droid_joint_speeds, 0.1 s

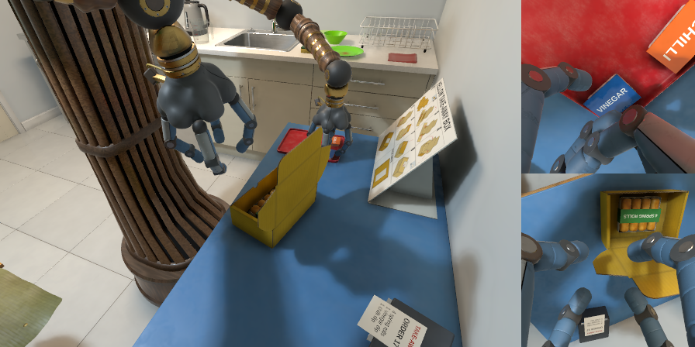R joints 78 104 -102 128 101 -59 16, 533 -325 1099, 7 25 -97, 86 47 18, 65, tips 0 -42 179, 42 0 179, 0 42 179, -42 0 179. L joints 44 65 -104 92 64 -78 -39, 667 187 814, 0 0 -100, 6 100 0, 0, tips 0 -35 115, 37 0 179, 0 7 140, -37 0 179. Torso joints 424. Base. Camera 802 -721 1408, -33 71 -62, 92 39 -3

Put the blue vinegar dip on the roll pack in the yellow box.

[0.00, 0.00, 0.00, 0.00, 0.00, 0.00, 0.00, 0.67, 0.000, 0.000, 0.000, 0.000, 0.000, 0.000, 0.000, 0.000, 0.000, 0.000, 0.000, 0.000, 0.04, -0.04, -0.05, 0.04, -0.05, 0.02, 0.02, 1.00, 0.000, 0.000, 0.000, 0.000, 0.000, 0.000, 0.000, 0.000, 0.000, 0.000, 0.000, 0.000, 0.000, 0.000, 0.000, 0.00]
